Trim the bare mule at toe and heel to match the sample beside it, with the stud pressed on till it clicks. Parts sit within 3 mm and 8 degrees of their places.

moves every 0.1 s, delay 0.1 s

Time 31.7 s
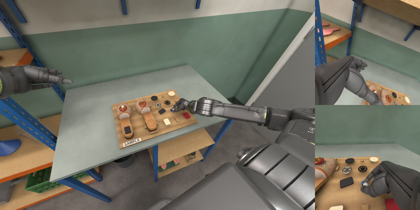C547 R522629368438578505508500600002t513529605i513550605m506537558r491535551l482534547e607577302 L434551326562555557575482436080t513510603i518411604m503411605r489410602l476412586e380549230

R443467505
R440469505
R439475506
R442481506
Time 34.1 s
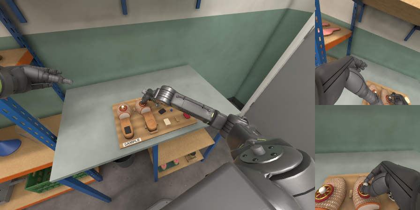C547 R481620372437578504507500600002t513529605i513550605m506537558r491535551l482534547e575600315 L434551326562555557574482436080t513510603i518411604m503411605r489410602l476412586e380549230

hold
hold
hold
hold
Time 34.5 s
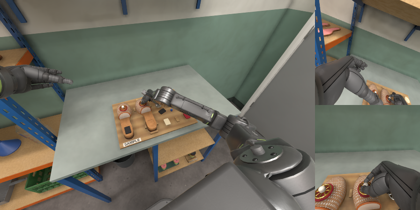C547 R481621372437578504507500600002t513529605i513550605m506537558r491535551l482534547e575601315 L434551326562555557574482436080t513510603i518411604m503411605r489410602l476412586e380549230

hold
hold
R501500500
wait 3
Rt500503499i500498499
Rt500501500i500501500
Rt500499500
Rt500498500i500502500
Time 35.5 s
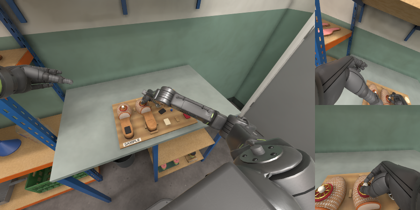C547 R481621373437578504507500600003t514528605i513551605m506537558r491535551l482534547e575601314 L434551326562555557574482436080t513510603i518411604m503411605r489410602l476412586e380549230

Rt500498500i500502500
Rt500497500i500503500
hold
Rm500500501r500500501l500500501
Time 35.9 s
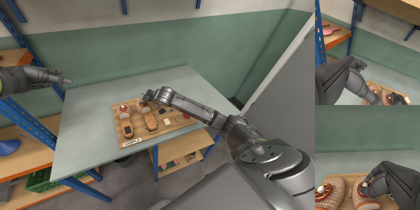C547 R482621373437578504507500600008t513525605i513554605m505537558r491535551l482534547e575601314 L434551326562555557574482436080t513510603i518411604m503411605r489410602l476412586e380549230

Rt499499500i499501500m500500502r500500502
Rl500499502
R500496499m500500502r500500502l500499502
R500490498501500499500m500500502
R500486498502500496500r500500502
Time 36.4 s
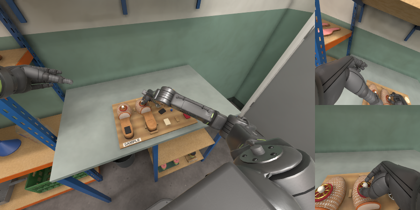C547 R481620372437578504507500600009t513524605i513554605m506536560r491535553l482533549e575600315 L434551326562555557574482436080t513510603i518411604m503411605r489410602l476412586e380549230

R500488498504501492500m500500502l501500501
R500491498506501487500
R499494497508502484500r500499501
R499494497509502482500
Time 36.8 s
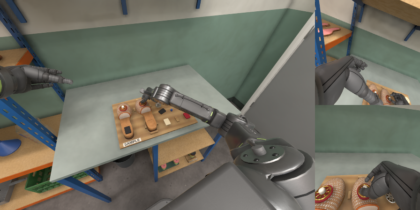C547 R482617372445583508507495600009t513524605i513554605m506536562r491535555l482533550e572599317 L434551326562555557575482436080t513510603i518411604m503411605r489410602l476412586e380549230

R499495497509502481500
R499495498508501483500
R499496498506501487500
R500497498505501491500
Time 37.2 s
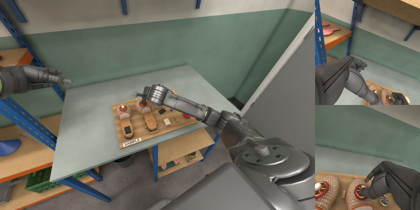C547 R482616372461591517507484599009t513524605i513554605m506536562r491534555l482533550e568599319 L434551326562555557575482436080t513510603i518411604m503411605r489410602l476412586e380549230

hold
hold
R500500499500500499500
hold
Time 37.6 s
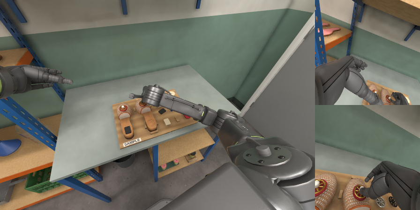C547 R482616372467592520507481598009t513524605i513554605m506536562r491534555l482533550e566599320 L434551326562555557574482436080t513510603i518411604m503411605r489410602l476412586e380549230

hold
hold
Rt504501500i500503501m500500501
Rt523510497i499520500m499500512r500500504l500500501
R501499499t539527487i501542494m497525539r499508529l500499511
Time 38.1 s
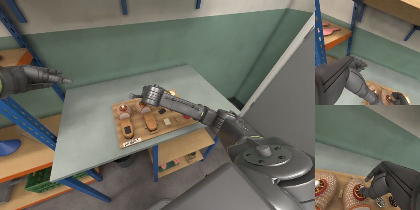C547 R482616372467592520507481598009t514524605i513556606m506536563r491534555l482533550e566599320 L434551326562555557574482436080t513510603i518411604m503411605r489410602l476412586e380549230

Rt539542474i508557480m497569538r495543545l494517533
Rt520549464i507545478m497586514r494579528l486551533
Rt499542466i508527481m501569490r495581500l482565514
Rt490526478i505510490r497553481l487554493
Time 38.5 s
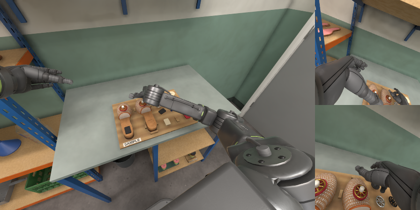C547 R482616372467592520507481598029t559569577i518613589m502607602r486587601l474560588e566599320 L434551326562555557574482436080t513510603i518411604m503411605r489410602l476412586e380549230

Rt494510491i502501500m502508494r500515490l495525488
Rt496496504i496481516m500483510r500498502
Rt495482511i492452525m499443513r502460517l502486508
Rt485470511i493431519m501418486r505426500l510450507
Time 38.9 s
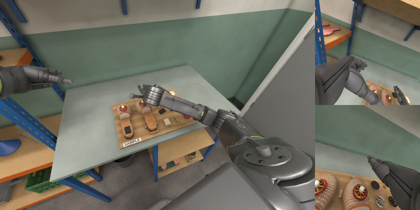C547 R482616372467592520507481598017t549584565i519610592m504615597r485616588l465599576e566599320 L434551326562555557574482436080t513510603i518411604m503411605r489410602l476412586e380549230

Rt476462503i497440507m502432465r506423470l515436484
Rt476467496m503465462r504452459l512450469
Rt482478494i501484497r502485470l508479469
Rt491491496m500498493
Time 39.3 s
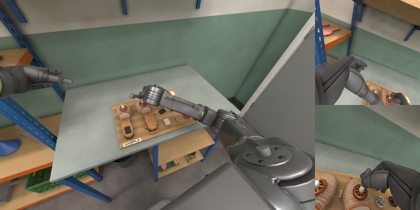C547 R482616372467592520507481598000t525545571i514544606m505537569r491534565l480533561e566599320 L434551326562555557574482436080t513510603i518411604m503411605r489410602l476412586e380549230

Rt497497499m500500496r500499494
R500501499t499498499m500500497r500500495l500500496
R500504499t499498499
R500507499m500500499
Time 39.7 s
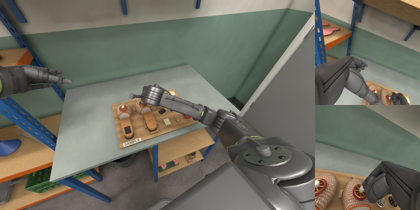C547 R482616372467592520507481598000t519538568i514541605m505536563r492533556l481532552e566599320 L434551326562555557574482436080t513510603i518411604m503411605r489410602l476412586e380549230

R500509499t498499500e500500499
R500509499t499500500
R501509500
R500510499
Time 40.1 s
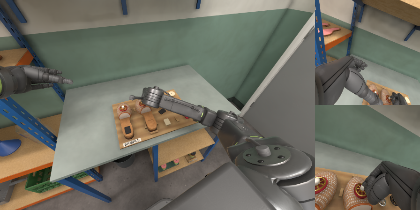C547 R482619372467592520507481598000t518537567i514541605m505536563r492534555l481532550e567599319 L434552326562555557574482436080t513510603i518411604m503411605r489410602l476412586e380549230

R500513499
R500513499
Ri500498499
hold
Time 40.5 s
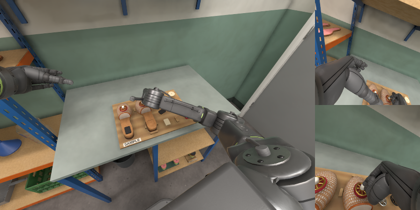C547 R482620373466592521507480598000t518537567i514542605m505536563r492534555l481532550e567600320 L434552326562554557574483436080t513510603i518411604m503411605r489410602l476412586e380549231

Ri500497499
hold
Ri501496499
hold
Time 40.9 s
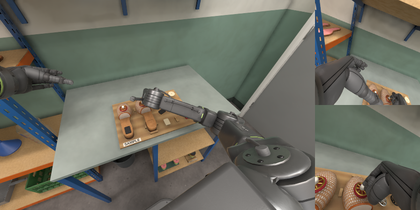C547 R482620373466592521507480598000t518537567i514541605m505536563r492534555l481532550e567600320 L434552326562554557574482436080t513510603i518411604m503411605r489410602l476412586e380549231

hold
R499502498
R500493498i500497499
R504488498496500501500
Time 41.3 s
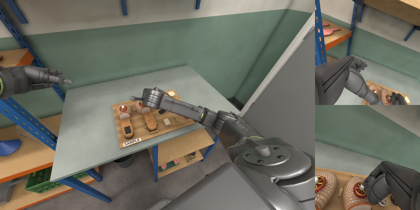C547 R482619373467592521507481598000t518537567i515541605m505536563r492534555l481532550e567599320 L434552326562555557574482436080t513510603i518411604m503411605r489410602l476412586e380549231

R510485498493499504500
R516485498489499507500e520484504
R520489498487499508500i500501500e526479504
R519493499488499508500e524480503
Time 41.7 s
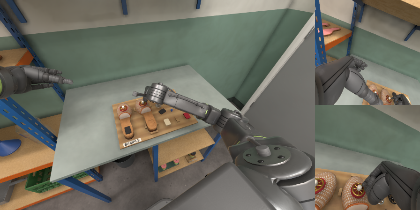C547 R486615372462592512507490599000t518537567i515538604m505536563r492534555l481532550e572595320 L434551326562555557574482436080t513510603i518411604m503411605r489410602l476412586e380549230

R515496499490500506500
R509498499494500504500
Ri500501500
R502499499
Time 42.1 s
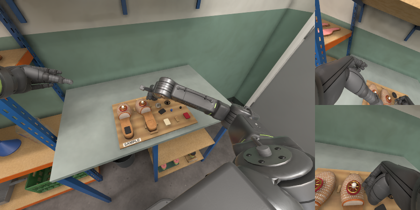C547 R489614371457590504507499600000t518537567i515538604m505536563r492534555l481532550e576592320 L434551326562555557574482436080t513510603i518411604m503411605r489410602l476412586e380549230

hold
Ri499503501
hold
Ri500502500
Rt500500507i499508502
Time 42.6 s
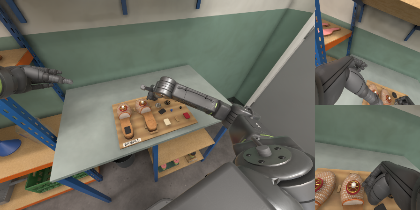C547 R489614371457590503507500600000t518537567i515539604m505536563r492534555l481532550e576592320 L434552326562555557574482436080t513510603i518411604m503411605r489410602l476412586e380549230

Rt498493525i498524504
Rt496473536i497541502l501500500
Rt496457529i499544498
Rt497459514i500532496
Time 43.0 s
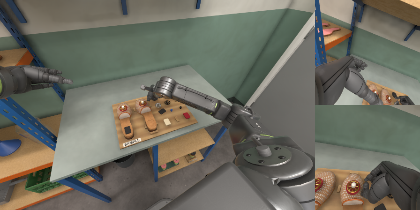C547 R489614371457590503507499600025t514517602i512572608m505536563r492534555l482532550e576592320 L434552326562555557574482436080t513510603i518411604m503411605r489410602l476412586e380549230

Rt498473502
hold
Rl501501500
hold
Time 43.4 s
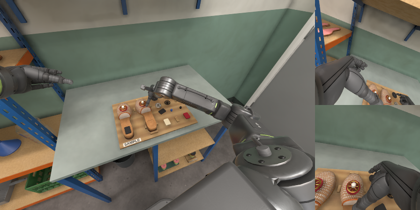C547 R489614371457590503507499600060t512490603i513589604m505536563r492534555l482533550e576592320 L434552326562555557574482436080t513510603i518411604m503411605r489410602l476412586e380549230

R501500499t500506501i500497501
R506501498499504500500t501510499i500492501e503495502
R512502496499509499500t500513494i499489496e507490503
R520507494499515498500t500513488i500488491e511485503
R525511493499519497500t500509489i500489488e512480505
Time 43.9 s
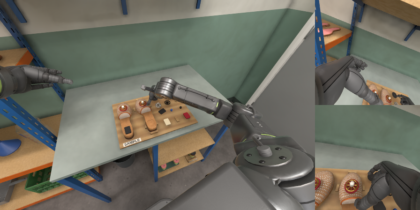C547 R492615371458590506514500599040t513504599i512576601m505536563r492534555l482533550e578589321 L434551326562555557574482436080t513510603i518411604m503411605r489410602l476412586e380549230

R524514493498522497500t500502500i501497499m500500499r500500499l500500499e510461514
R520514493498523497500t500500498i500501498r500500501l500499500e502441524
R519514495497524496500t500501497i500500498r500500501e492425530
R520516496497525496500t500503497i500496497m500500499r500500499l500500499e483421529
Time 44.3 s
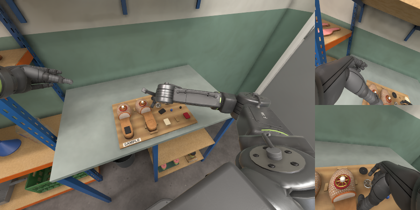C547 R497620369462592513536501593034t513508594i513572596m505536562r492534556l482532550e580575327 L434551326562555557575482436080t513510603i518411604m503411605r489410602l476412586e380549230

R523518497497526495500t500500499i500500499m500500501r500501500l500501500e474428525
R525518498498527495500t500501499i499500500m500500501r500501500e467437521
R525518498498527495500t500502499i500498500m500500499r500500499l500500499e463449516 Le500499500
R523518498499525495500t500500499i500500499m500501500r500499500l500499500e461460513
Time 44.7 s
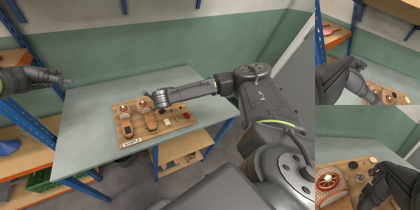C547 R504626368470593520560502580032t513509592i512571595m505536562r492534555l482533550e571555333 L434552326562555557575482436080t513510603i518411604m503411605r489410602l476412586e380549230

R518516498499521496500t500502500i501498500m500500499r500500499l500500499e467474509
R514513498499517496500m500500498r500500498l500500499e474484506
Ri500499500m500500497l501501498e481491504
R505504498r500500498
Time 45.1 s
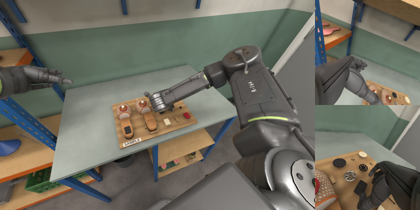C547 R509630368478594524575500566029t513511592i513569595m505537560r492534553l482533548e563547336 L434551326562555557575482436080t513510603i518411604m503411605r489410602l476412586e380548230

Rm500500498r500501498l500501498
Rm500500498
R500500499l500500499
hold
R499500500i500499500r500500499
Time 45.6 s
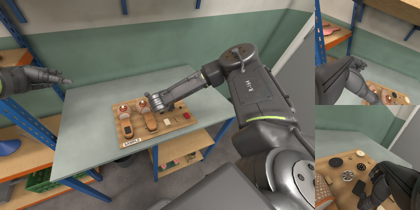C547 R510631368479595524576500565029t513512592i513569594m505537557r492535551l482534546e562547336 L434552326562555557574482436080t513510603i518411604m503411605r489410602l476412586e380549230

R497505502t500501500m500500499l500500499
R495511505500501500500
R495516506m500500499r500500499
R495517506t500497499i500501497m500500506r500498503l501498503
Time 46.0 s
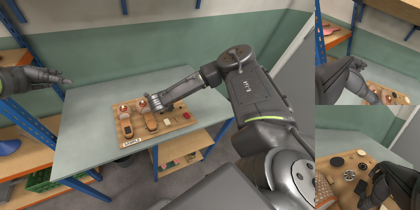C547 R508634369479595524577500564028t513512592i513568594m505537556r492535550l482534546e560549336 L434552326562555557575482436080t513510603i518411604m503411605r489410602l476412586e380549230

R497516503m500500505
R498514502m500500505
R500510500r500500502l500500501
hold
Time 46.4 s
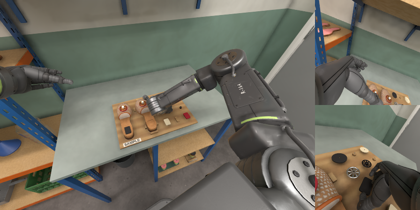C547 R508638370480595524577500564031t513509591i513569591m505537562r492533554l483532549e557552337 L434552326562555557574482436080t513510603i518411604m503411605r489410602l476412586e380549230

Rl500501501
Rt500502500i500498500r500501501
R500500499t501508499i501492500l500501501
Rt500506500i500499500
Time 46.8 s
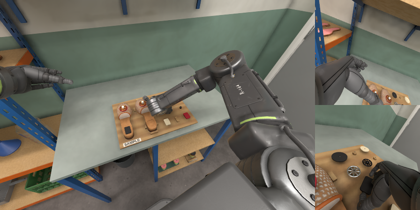C547 R508639370479595524577500564028t513511591i513567591m505537562r492534555l482533550e557553337 L434552326562555557574482436080t513510603i518411604m503411605r489410602l476412586e380549230

Rt500504499i501496499m500500498r500500499l500500499
Rt500502500i500497500m500500501r499500500l500500501
Rt500502500i500495500m500500501
Rt500498500i499500500m500500501r500500501l500500501
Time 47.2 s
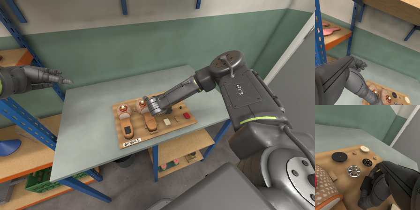C547 R507639370479595524577500564022t514515591i513563591m505537562r491534555l482533550e557553337 L434552326562555557574482436080t513510603i518411604m503411605r489410602l476412586e380549230

Rt499501499i500498499m500500499r500500499l500500499
Rm500500497r500500497l501500498
Rt500503499i500496499
Rm500500497l501500498
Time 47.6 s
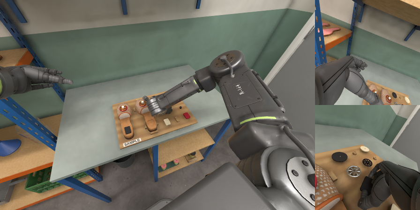C547 R507639370479595524577500564022t513515590i514563591m505537560r491534553l482533549e557553337 L434552326562555557574482436080t513510603i518411604m503411605r489410602l476412586e380549230

Rt501503500m500500497r500500498l500500498
Rr500500498l500500498
Rm500500497
hold
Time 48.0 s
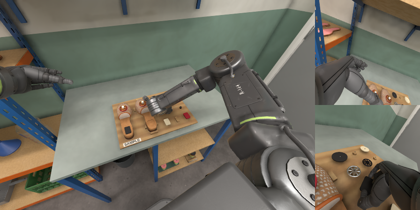C547 R507639370479595524577500564022t514515590i514563591m505537557r492534551l482533546e557553337 L434552326562555557574482436080t513510603i518411604m503411605r489410602l476412586e380549230

R501499499r500501499l500501499
R500494498500499500500
R500487497500497500500
R499485494500492500500t499502500i500497500r500501499
R499486491501487500500i500498500r500501500
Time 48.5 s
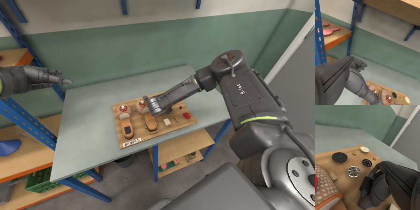C547 R507637370479595524576500565022t514515591i514563591m505537556r492534550l482534546e559551336 L434552326562555557574482436080t513510603i518411604m503411605r489410602l476412586e380549230

R499489488500481500500m500500501
R498490486500478500500t500502499r500500501e524499494
R497490485500476500500t501503499i501497499e527502493
R497491485500476500500e529507492
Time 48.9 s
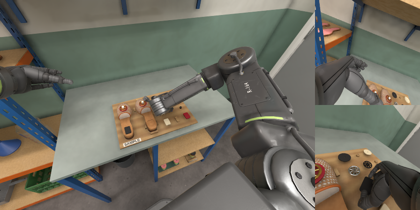C547 R507633366475595520562500579022t513515591i514563592m505537557r492535550l482534546e566549335 L434551326562555557574482436080t513510603i518411604m503411605r489410602l476412586e380549230

R497491485500476500500e531508490 Le500500501
R498492485500476500500e532510489
R498492485500475500500
R497492485500475500500
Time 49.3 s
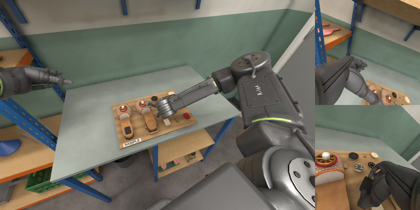C547 R505631362471595512539500592022t514515591i514563591m505537557r492535551l482534546e575552332 L434552326562555557574482436080t513510603i518411604m503411605r489410602l476412586e380549230

R497492485501475500500e527505488
R497493484501476500500e526507488
R497494484500476500500e525509485
R497494484500476500500e522506487
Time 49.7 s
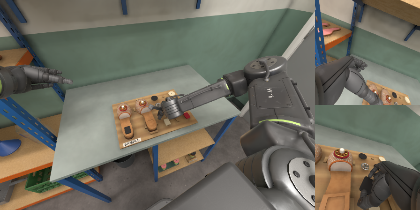C547 R504629357469595505514499599022t514515591i514563591m505537557r492535551l482534546e583554328 L434551326562555557574482436080t513510603i518411604m503411605r489410602l476412586e380549230

R497495484500476500500
R496496483500475500500
R496497483500476500500
R496497484500477500500e514503490
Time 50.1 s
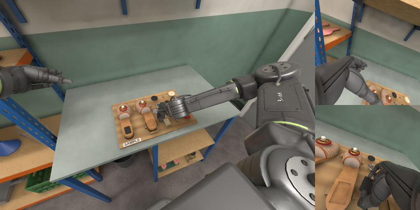C547 R503628352470595497487500599022t514515591i514563591m505537557r492535551l482534546e589554325 L434551326562555557574482436080t513510603i518411604m503411605r489410602l476412586e380549230

R497498486500480500500
R497498489500484501500
R498499493500490501500
hold
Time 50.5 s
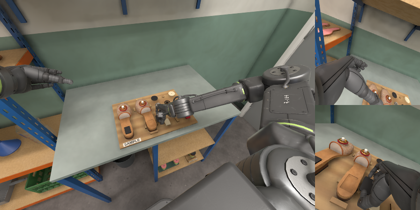C547 R502627348471595490467499594022t514515591i514563591m505537557r492535551l482534546e592555322 L434551326562555557574482436080t513510603i518411604m503411605r489410602l476412586e380549230

hold
hold
hold
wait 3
R491500495500500501500
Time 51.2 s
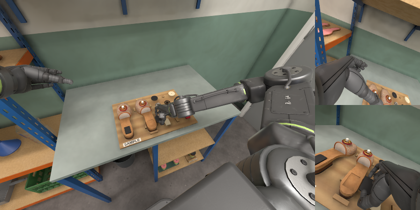C547 R502627347471595489464500593022t514515591i514563591m505537557r492535551l482534546e592555322 L434551326562555557574482436080t513510603i518411604m503411605r489410602l476412586e380549230

R481501491499499502500
R475502489
R475504489499499502500
R481506492
